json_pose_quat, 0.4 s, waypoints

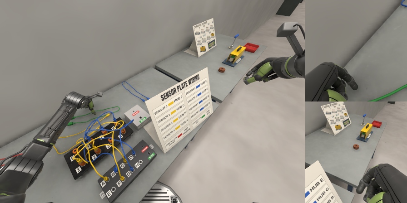R 469 -356 341, 30 36 -88, 77 -64 0, 11, tips 18 29 107, 17 66 108, 7 44 74, -10 40 66, -21 39 59. L 563 379 32, 1 -3 -100, -89 -46 0, 32, tips 16 -13 125, 16 -76 123, 6 -44 68, -10 -40 60, -21 -39 55. Base. Head 0 48. Camera 102 0 619, 67 0 -75, 0 -100 0
{"right": {"position": [0.469, -0.356, 0.341], "rotation": [0.104, -0.878, -0.413, -0.218], "gripper": 0.011, "thumb": [0.018, 0.029, 0.107], "index": [0.017, 0.066, 0.108], "middle": [0.007, 0.044, 0.074], "ring": [-0.010, 0.040, 0.066], "little": [-0.021, 0.039, 0.059]}, "left": {"position": [0.563, 0.379, 0.032], "rotation": [0.008, 0.855, -0.519, 0.011], "gripper": 0.032, "thumb": [0.016, -0.013, 0.125], "index": [0.016, -0.076, 0.123], "middle": [0.006, -0.044, 0.068], "ring": [-0.010, -0.040, 0.060], "little": [-0.021, -0.039, 0.055]}, "base": [0.000, 0.000, 0.000], "head": [0.000, 0.839]}

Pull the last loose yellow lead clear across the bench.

{"right": {"position": [0.467, -0.356, 0.342], "rotation": [0.104, -0.878, -0.413, -0.219], "index": [0.018, 0.066, 0.107], "ring": [-0.010, 0.040, 0.065]}, "left": {"position": [0.543, 0.388, 0.086], "rotation": [0.007, 0.836, -0.549, 0.013], "gripper": 0.033, "thumb": [0.016, -0.014, 0.113], "index": [0.016, -0.076, 0.107], "middle": [0.006, -0.043, 0.074], "ring": [-0.010, -0.040, 0.067], "little": [-0.021, -0.039, 0.060]}, "head": [-0.001, 0.837]}
